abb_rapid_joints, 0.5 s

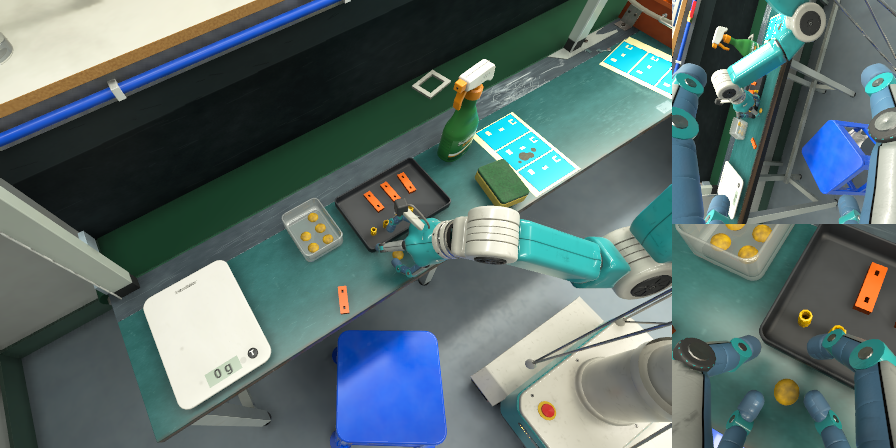R joints 16 -8 31 114 -33 -86 161, 412 -500 39, 29 -55 -78, -88 16 -44, 48, tips 0 -31 123, 30 0 123, 0 30 123, -30 0 123. L joints 54 35 -26 97 -65 87 -156, 402 61 295, -38 -80 -47, -82 53 -24, 126, tips 0 73 123, 73 0 123, 0 -73 123, -73 0 123. Torso joints 407. Camera 631 -283 683, -21 -43 -88, -85 53 -6
T_ROB_R: MoveAbsJ [15.6,-8.3,31.1,114.4,-33.2,-85.9,160.6], vmax, fine, tool0;
T_ROB_R: g_MoveTo 47.6;
T_ROB_R: Set_thumb [0.0,-30.5,123.1];
T_ROB_R: Set_index [30.5,0.0,122.9];
T_ROB_R: Set_middle [0.0,30.5,122.9];
T_ROB_R: Set_ring [-30.5,0.0,122.9];
T_ROB_L: MoveAbsJ [53.9,34.6,-25.7,97.3,-65.2,87.2,-156.4], vmax, fine, tool0;
T_ROB_L: g_MoveTo 126.1;
T_ROB_L: Set_thumb [0.0,72.7,123.1];
T_ROB_L: Set_index [72.8,0.0,123.1];
T_ROB_L: Set_middle [0.0,-72.8,123.1];
T_ROB_L: Set_ring [-72.8,0.0,123.1];
Set_torso [406.7];

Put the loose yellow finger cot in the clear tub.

T_ROB_R: MoveAbsJ [14.5,-8.7,31.1,113.7,-33.3,-84.1,161.1], vmax, fine, tool0;
T_ROB_R: g_MoveTo 47.9;
T_ROB_R: Set_thumb [0.0,-30.6,123.1];
T_ROB_R: Set_index [30.7,0.0,123.6];
T_ROB_R: Set_middle [0.0,30.7,123.6];
T_ROB_R: Set_ring [-30.7,0.0,123.6];
